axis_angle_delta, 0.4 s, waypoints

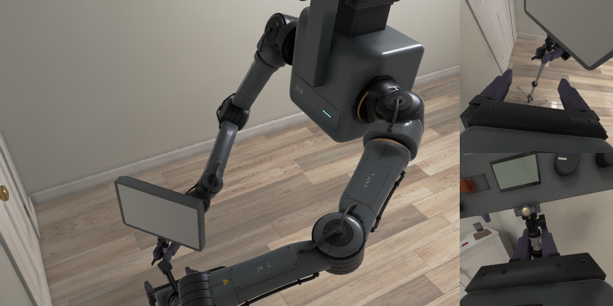R 577 65 1055, 76 65 0, 65 -76 0, 22. L 596 181 1102, -3 -82 -57, -100 3 0, 94. Base. Camera 740 805 2038, -34 -69 -64, -90 43 1

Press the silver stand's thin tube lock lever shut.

right position: 0.0 -0.1 4.1; gripper: 0.0
left position: -0.3 -1.9 -1.2; gripper: 8.0
base: 0.0 0.0 0.0
